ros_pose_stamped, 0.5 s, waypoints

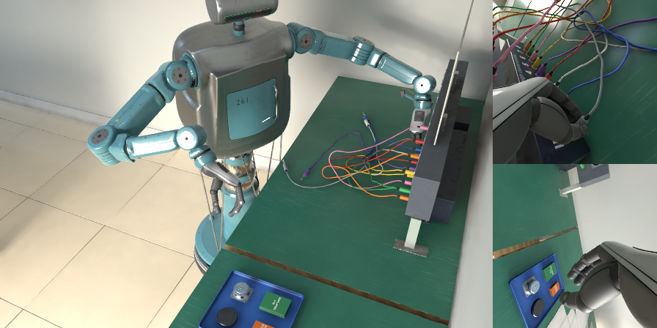R 485 -316 226, 38 -37 -85, 69 72 -1, 24, tips 15 27 124, 21 67 125, 4 66 125. L 403 588 45, 0 33 -94, -52 80 28, 8, tips 14 -33 125, 20 -56 125, 4 -56 125. Base. Camera 1319 -726 1114, -68 40 -62, 53 85 -4
right_pose: {position: {x: 0.4847, y: -0.3156, z: 0.2265}, orientation: {x: 0.356, y: 0.893, z: -0.106, w: 0.256}}
right_gripper: {position: 0.0242}
right_thumb: {thumb_x: 0.0150, thumb_y: 0.0273, thumb_z: 0.1244}
right_index: {index_x: 0.0211, index_y: 0.0667, index_z: 0.1254}
right_middle: {middle_x: 0.0040, middle_y: 0.0662, middle_z: 0.1254}
left_pose: {position: {x: 0.4027, y: 0.5878, z: 0.0445}, orientation: {x: -0.268, y: 0.949, z: 0.162, w: 0.048}}
left_gripper: {position: 0.0082}
left_thumb: {thumb_x: 0.0142, thumb_y: -0.0331, thumb_z: 0.1248}
left_index: {index_x: 0.0201, index_y: -0.0561, index_z: 0.1252}
left_middle: {middle_x: 0.0044, middle_y: -0.0565, middle_z: 0.1247}
base: {forward: 0.0000, left: 0.0000, turn_left: 0.000}

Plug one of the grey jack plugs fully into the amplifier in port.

right_pose: {position: {x: 0.4847, y: -0.3160, z: 0.2272}, orientation: {x: 0.356, y: 0.892, z: -0.106, w: 0.257}}
right_thumb: {thumb_x: 0.0150, thumb_y: 0.0263, thumb_z: 0.1243}
right_index: {index_x: 0.0211, index_y: 0.0666, index_z: 0.1255}
right_middle: {middle_x: 0.0040, middle_y: 0.0663, middle_z: 0.1254}
left_pose: {position: {x: 0.3961, y: 0.5849, z: 0.0445}, orientation: {x: -0.267, y: 0.948, z: 0.144, w: 0.092}}
left_gripper: {position: 0.0158}
left_thumb: {thumb_x: 0.0139, thumb_y: -0.0288, thumb_z: 0.1250}
left_index: {index_x: 0.0202, index_y: -0.0607, index_z: 0.1255}
left_middle: {middle_x: 0.0043, middle_y: -0.0610, middle_z: 0.1250}
base: {forward: 0.0001, left: 0.0005, turn_left: 0.000}
